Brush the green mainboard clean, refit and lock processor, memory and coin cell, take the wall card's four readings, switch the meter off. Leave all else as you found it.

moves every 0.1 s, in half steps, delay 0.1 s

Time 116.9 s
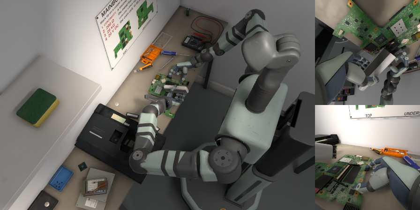C561 R518800460459566437414494551039t515504605i515575606m505537560r491534554e606720482 L516780429543499590463409517037t513487605i517438605m503438605r489438602e480735324

L409506516502502501500t500476494r501503499e502486531
L415512516t499477495i500512497
L447526510501500502500t499478495m501507498
L484540500t499479495r500502500
L505536495
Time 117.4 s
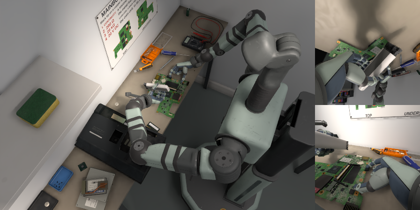C561 R518800460459566437414494551039t515504605i515575606m505537560r491534554e607721482 L495783434545498589465408516037t513487605i517438605m503438605r490438602e481733331

L511526493t500476494
L513512494t501473493i500514497m500508498r500504499
L516504491t501471492i500515496m500509497
L518500491
L518498491
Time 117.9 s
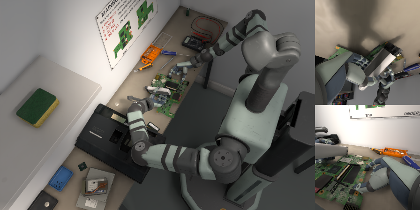C561 R518800460459566437414494551039t515504605i515576606m505537560r491534554e607721482 L497789432545498590465408516037t513487605i517438605m504438605r489437602e481736331

L518498491t501473493
L518498491t501474494i500514497m500508498
L516498491t501475494i500513497r500503500
L516492491t500477495i500512497m500507498
L515476494t500479496i500511498r501502500
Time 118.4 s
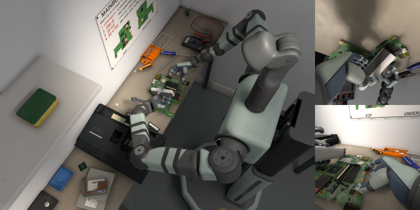C561 R518800460459566437414494551039t515504605i515576606m505537560r491534554e607721482 L502789430544498590465408516037t513487605i518438605m504438605r489437602e481737327

L511462495t500481496i500510498m500506498r501503499
L505456497
L498462501t500480496
L487476520t501474494i499513497m500508498
L475492540t501470492i499516496m500509498
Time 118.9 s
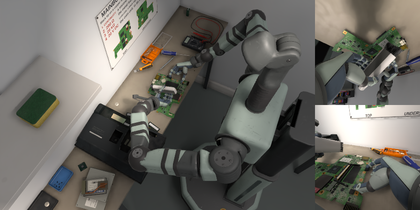C561 R518800460459566437414494551039t515504605i515576606m505537560r491534554e607721482 L504781430544498590465408516037t513487605i518438605m503438605r490437602e479733325

L470506549t501469491m500510497
L471516547
L483530529t501471492
L494540508
L503538495500500500500t501474494i500514497m501509498
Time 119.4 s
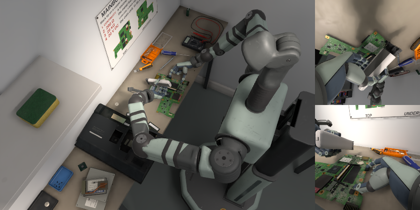C561 R518800460459566437414494551039t515504605i515576606m505537560r491534554e607721482 L497783441545498589465408516036t513487605i517438605m503438605r490437602e483733338

L511524493t500476494i500513497m501508498r500502500
L517512493t500479495i500512497m501507498
L518504491t500481496i500510498
L518500491m500506498
L520498489t500477495i500512497m500507498
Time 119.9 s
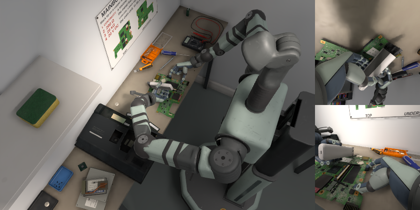C561 R518800460459566437414494551039t515504605i515576606m505537560r491534554e607721482 L500789439545498589465408516037t513487605i517438605m504438605r490437602e484736337

L520498489t501474494i500513497m500508498r500503499
L520498490t501471492i500515496m500509497r500504499
L518498491t501470492i500516496m500510497
L518492491
L514476492t501471492r500503500
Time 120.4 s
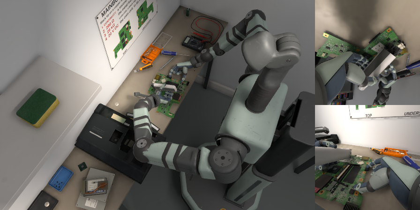C561 R518800460459566437414494551039t515504605i515576606m505537560r491534554e607721482 L505789437545498589465408516037t513487605i518438605m504438605r490437602e483737334

L509462495
L503458497t501473493i499514497m500509498e494488493
L496462501
L463484518t501475494m500508498
L435504534t501476494i500514497
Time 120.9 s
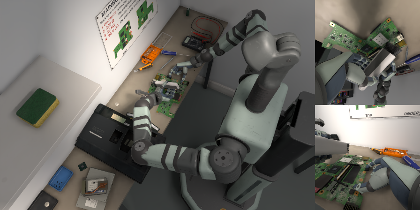C561 R518800460459566437414494551039t515504605i515576606m505537560r491534554e607721482 L507781436545499589465408516037t513487605i517438605m503438605r489437602e481735331

L449508526t501477495i500513497
L480502510
Lt500478495
Li500512497
hold
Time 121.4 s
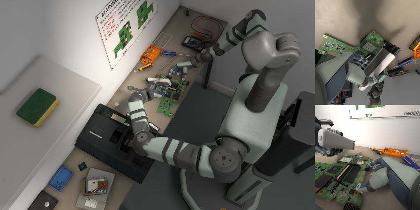C561 R518800460459566437414494551039t515504605i515576606m505537560r491534554e607721482 L497782441545499589465408516037t513487605i517438605m503438605r489437602e483732339

L501500498t500477495i500513497
L501510498t500474494i500514497
L501530498r500504499
L503538497
L509532495
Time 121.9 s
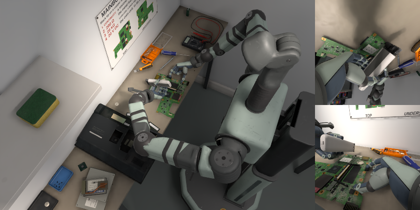C561 R518800460459566437414494551039t515504605i515576606m505537560r491534554e607721482 L498786441545499589465408516037t513487605i517438605m503438605r489437602e483734339

L512520493
L516508491
L518500491
L520498490
L518498491t501475494i500513497r501503500
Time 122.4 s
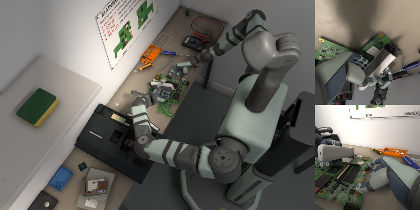C561 R518800460459566437414494551039t515504605i515576606m505537560r491534554e607721482 L501789440545498589465408516037t512487605i517438605m503438605r489437602e484737338

L518500489
L518498489
L520496490
L518486491
L512468493
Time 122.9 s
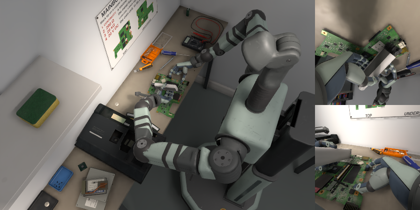C561 R518800460459566437414494551039t515504605i515576606m505537560r491534554e607721482 L506789438545498589465408516037t512487605i517438605m503438605r490437603e483738334

L507456496
L504456499
L482474511
L448496537
L441518543
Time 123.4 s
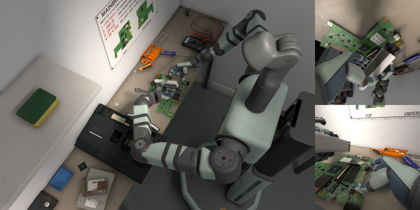C561 R518800460459566437414494551039t515504605i515576606m505537560r491534554e607721482 L505781439545499589465408516037t512487605i517438605m503438605r490437603e481734333

L467534523
L494538502
L508532492
L512518493
L516506491
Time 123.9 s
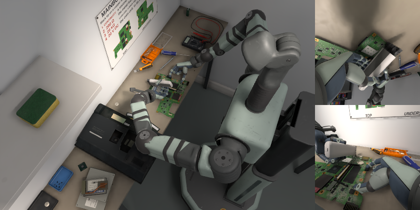C561 R518800460459566437414494551039t515504605i515576606m505537560r491534554e607721482 L499789443545498589465408516037t512487605i517438605m503438605r490437603e485735342

L518502491
L520502490
L520500490
L518500491
L518498491
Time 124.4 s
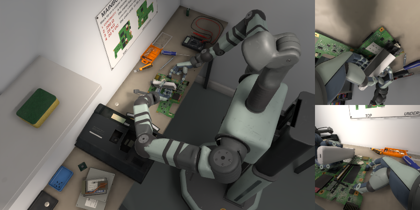C561 R518800460459566437414494551039t515504605i515576606m505537560r491534554e607721482 L504789441545498589465408516037t512487605i517438605m503438605r490437603e484737339

L520496490
L518484491
L512468493
L507458494
L503458497
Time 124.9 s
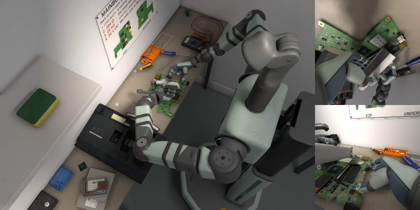C561 R518800460459566437414494551039t515504605i515576606m505537560r491534554e607721482 L508785439545498589465408516037t512487605i517438605m503438605r490437603e483737335

L482472511
L447496533
L441518536t502475494r499504499
L468532519
L494534502
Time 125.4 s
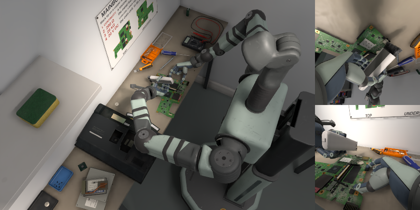C561 R518800460459566437414494551039t515504605i515576606m505537560r491534554e607721482 L500783445545499589465408516037t513487605i517438605m503438605r489437603e484733341

L507528494
L512518493
L516508491
L518502491
L520500490
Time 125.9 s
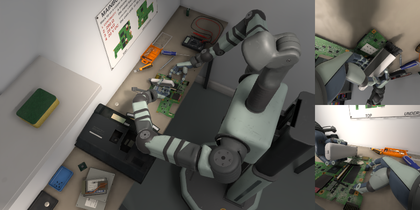C561 R518800460459566437414494551039t515504605i515576606m505537560r491534554e607721482 L502789444545498589465408516037t512487605i517438605m503438605r489437602e485736342

L518502489
L518504491
L518504491e502514491
L516500491
L512500493
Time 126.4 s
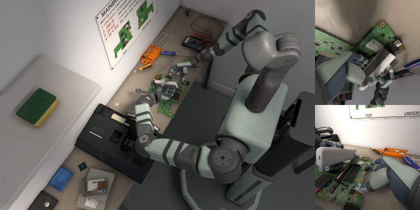C561 R518800460459566437414494551039t515504605i515576606m505537560r491534554e607721482 L507789442545498589465408516037t513487605i517438605m503438605r489438602e485738339

hold
hold
hold
L509500495
L516500491
L518500491
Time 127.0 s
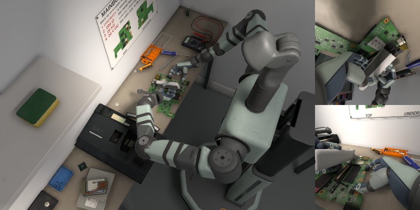C561 R518800460459566437414494550040t515504605i515576606m505537560r491534554e607721482 L509790441545498589465408516037t512487605i517438605m503438605r489437602e485739338

L518498491
L518498491
L518500491
L516500491
L516496491t503476495i500511498r501504499
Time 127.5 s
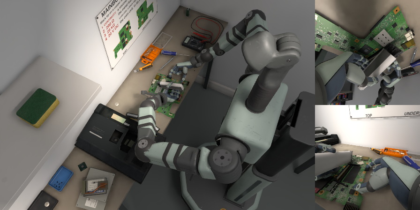C561 R518800460459566437414494550040t515504605i515575606m505537560r491534554e607721482 L514789439545498589465408516037t511487605i518439605m503438605r489437602e484740335

L514480492
L511460493
L505452497
L496458501t500477495i499512497r500502500
L468476513
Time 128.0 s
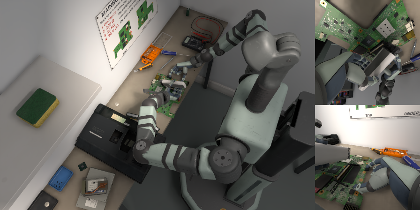C561 R518800460459566437414494551040t515504605i515576606m505537560r491534554e607721482 L516782438545498589465408516037t514487605i518438605m503438605r489438602e482738333

L439492527t500478495m501507498
L428506534t500476495r500503499
L430516533t500475494i500513497m501508498
L456526520t500473493i500514497
L485534504
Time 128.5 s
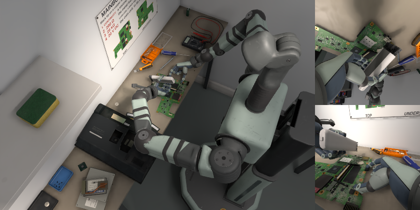C561 R518800460459566437414494551039t515504605i515576606m505537560r491534554e607721482 L501783445545499589465408516037t514487605i517438605m504438605r489438602e484733341

L503532495
L511524493r501503500
L514512492
L518506491t500475494
L520504490
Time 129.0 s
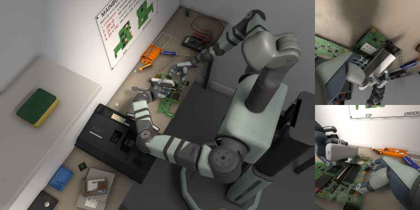C561 R518800460459566437414494551039t515504605i515576606m505537560r491534554e607721482 L502789445545498589465408516037t512487605i517438605m504437605r490437602e486736343

L520504490t502476494i500512497
L520502490t502478495i500511498m500508498
L520500490t503479496m500507498r500503499
L520498490r500503499
L520500489t501478496
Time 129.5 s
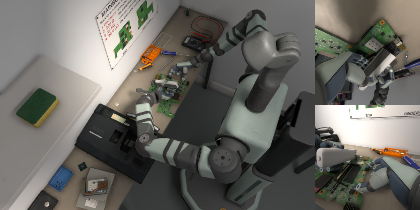C561 R518800460459566437414494551039t515504605i515576606m505537560r491534554e607721482 L508789443545498589465408516037t513487605i517438605m504438605r490437602e485738340

L520500489
L520500490
L520500490
L518498491
L518498491
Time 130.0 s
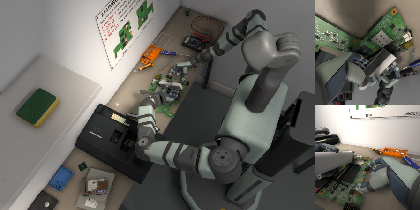C561 R518800460459566437414494551039t515504605i515576606m505537560r491534554e607721482 L513790440545498589465408516037t513487605i518438605m504438605r490437602e484739337

L518496491
L516478491e497502490
L511460495t501478495r500502500
L505454497
L496460501t501479496i500511498
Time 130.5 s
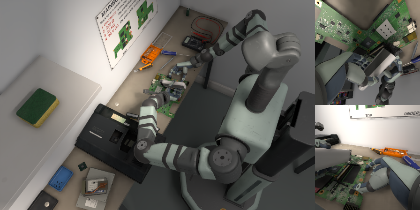C561 R518800460459566437414494551039t515504605i515576606m505537560r491534554e607721482 L516784439545498590465408516037t513487605i518438605m504438605r490437602e483739334

L468474513t501478495
L441492526t501476494i500512497
L426506534t501477495m500508498
L430516533r500503499
L455526518t501476494i499513497
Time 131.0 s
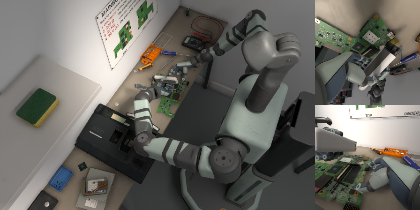C561 R518800460459566437414494551039t515504605i515576606m505537560r491534554e607721482 L504781445545498589465408516037t513487605i518438605m504437605r490437602e484734339

L485534504
L503534495t501474494i499514497
L511526493t501474493m500509497
L516514491
L518504491t501475494i500514497
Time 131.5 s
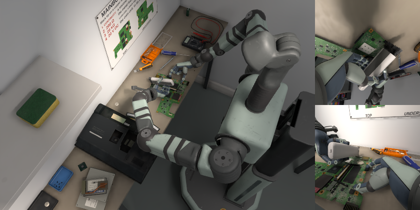C561 R518800460459566437414494551039t515504605i515576606m505537560r491534554e607721482 L502789446545498589465408516037t513487605i517438605m504438605r489437602e486736344

hold
L503498497
Lt503476494i500512497m500508498r500502500
Lt503477495m500507498
L503500497i500511497
L509502495
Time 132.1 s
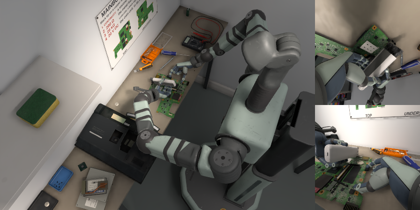C561 R518800460459566437414494551039t515504605i515576606m505537560r491534554e607721482 L503789445545498589465408516037t512487605i518438605m504438605r489437602e486737342

L516504491t502476495
L520504490t503474494i499513498m500508498r500503500
L520502489t504472493i499513497m500509498
L518498491i499514497
L520500490t502474493r500504499
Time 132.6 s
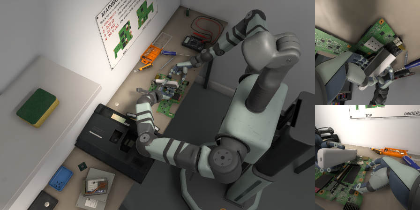C561 R518800460459566437414494551039t515504605i515576606m505537560r491534554e607721482 L508790443545499589465408516037t513487605i517438605m504438605r489437602e485738340

L520500490t502475494i500513497m500508498
L520500490t502476494i500512497r501503499
L518498491t502477495
L520498490t502478495i500511498m500507498r500502500
L520494490
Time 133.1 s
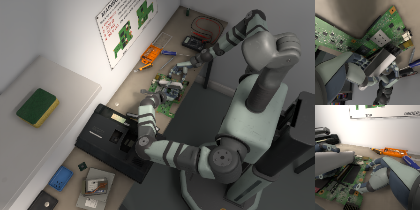C561 R518800460459566437414494551039t515504605i515576606m505537560r491534554e607721482 L513790441545498589465408516037t513487605i517438605m504438605r490437602e485740337

L518490491
L514476492
L511464493t501476495i500513497m500508498r501503500
L505458497
L496462501
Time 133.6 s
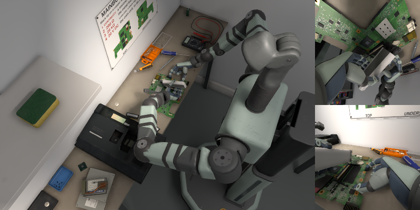C561 R518800460459566437414494551039t515504605i515576606m505537560r491534554e607721482 L517784439545499589465408516037t514487605i518438605m503438605r490437603e483739335

L472476518
L445492535
L429508544
L433516543
L459526525t500477494r500503499
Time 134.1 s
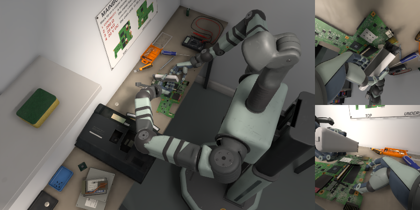C561 R518800460459566437414494551039t515504605i515576606m505537560r491534554e607721482 L505781447545499589465408516037t514487605i518438605m503438605r490437603e484733341

L486534508
L503532495
L511524493t500475494i499514497
L514512492t500474493m500509497
L518504491
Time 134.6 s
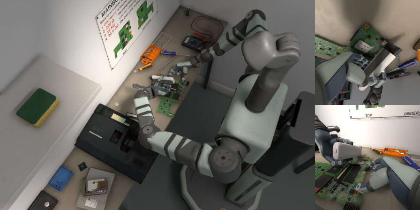C561 R518800460459566437414494551039t515504605i515576606m505537560r491534554e607721482 L503789449545498589465408516037t513487605i518438605m503438605r490437602e488736347

L518500491t502475494i500513497m501508497
L518500491t502476495i500512497m501508498
L518502491
L518504491t502477495i500511497m500507498r500503500
L516502491t501478496
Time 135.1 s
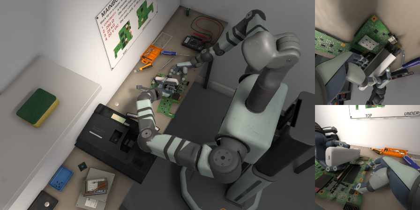C561 R518800460459566437414494551039t515504605i515576606m505537560r491534554e607721482 L508789447545499589465408516037t513487605i518438605m504438605r490437602e487737344

L516500491e500512492
L518500491t501475495i499512498m500508498
L518500491t502473493i499513497r500504499
L518498491t502472493
L516496491t502474494
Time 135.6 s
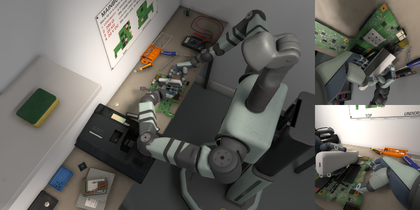C561 R518800460459566437414494551039t515504605i515576606m505537560r491534554e607721482 L512789445545498589465408516037t513487605i517438605m504438605r490437603e486740341

L514478492
L511460493t501475494r500503499
L505454497
L498460501
L476476511
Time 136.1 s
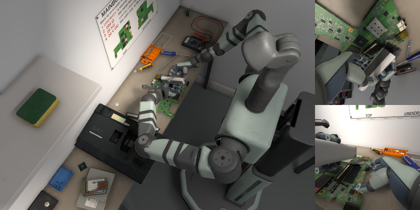C561 R518800460459566437414494551039t515504605i515576606m505537560r491534554e607721482 L515782444545499589465408516037t513487605i517438605m504438605r489438602e484737339

L452490521
L441506526
L443516526
L465528516
L489534505
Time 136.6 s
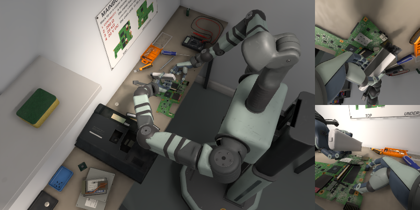C561 R518800460459566437414494551039t515504605i515576606m505537560r491534554e607721482 L502783450545498589465408516037t513487605i517438605m504438605r489438602e486733346

L505532497
L509524494
L507512494
hold
hold
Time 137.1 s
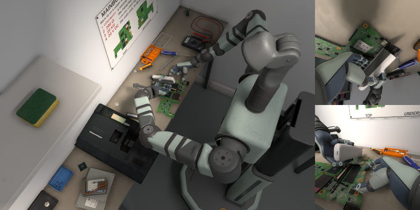C561 R518800460459566437414494551039t515504605i515576606m505537560r491534554e607721482 L503789450545498589465408516037t512487605i517438605m504438605r489437602e488737348

Lt501476494i500512497r501502500
L501500498
L507500496
L514498492t501475494
L518498491
L518500491
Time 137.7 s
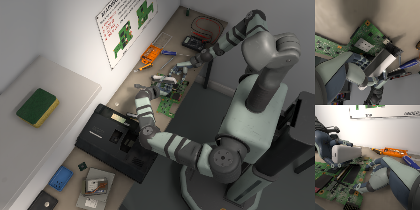C561 R518800460459566437414494551039t515504605i515576606m505537560r491534554e607721482 L505789449545498589465408516037t512487605i518438605m504438605r490437602e488737347

L518502491
L518504491t503474494i500513497
L518502491
L518500491
L516498491
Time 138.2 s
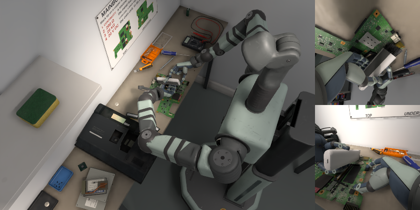C561 R518800460459566437414494551039t515504605i515576606m505537560r491534554e607721482 L510790447545498589465408516037t513487605i518438605m504438605r490437602e487739344

L518498491
L518500491
L516496491
L512478493
L511458495
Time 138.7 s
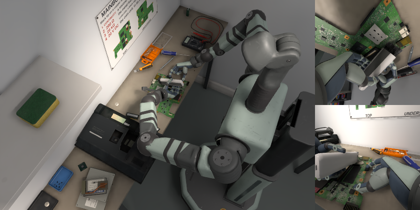C561 R518800460459566437414494551039t515504605i515576606m505537560r491534554e607721482 L514789445545498589465408516037t513487605i518438605m504438605r490437602e486740341

L505454497
L498460501
L475476513
L455492525
L444506531
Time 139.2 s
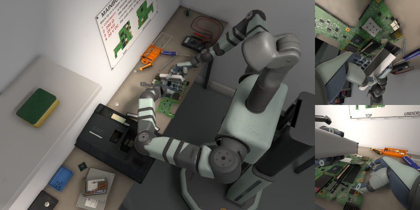C561 R518800460459566437414494551039t515504605i515576606m505537560r491534554e607721482 L512780447545499589465408516037t513487605i518438605m504438605r490437602e484735341

L446516529
L465526518
L489534505
L505532497
L511524493
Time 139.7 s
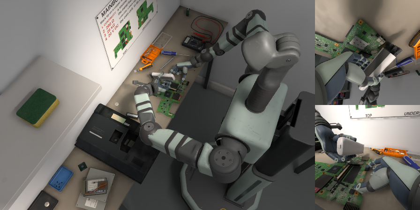C561 R518800460459566437414494551039t515504605i515576606m505537560r491534554e607721482 L503786452545498589465408516037t513487605i518438605m504438605r490437602e489734350

L512512493
L516504491
L518500491
L518500491
L518500491
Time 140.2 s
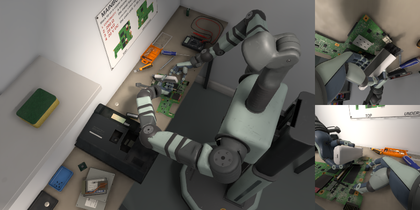C561 R518800460459566437414494551039t515504605i515576606m505537560r491534554e607721482 L507789450545498589465408516037t512487605i518438605m504438605r490437602e488737348

L518502491
L518502491
L518500491
L516498490
L518498489e500512492
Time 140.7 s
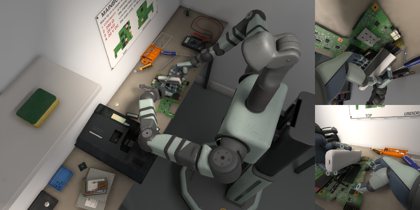C561 R518800460459566437414494551039t515504605i515576606m505537560r491534554e607721482 L511789448545498589465408516037t513487605i518438605m504438605r490437602e487739345

L518498491
L517494493
L513480494
L511462493
L505456497
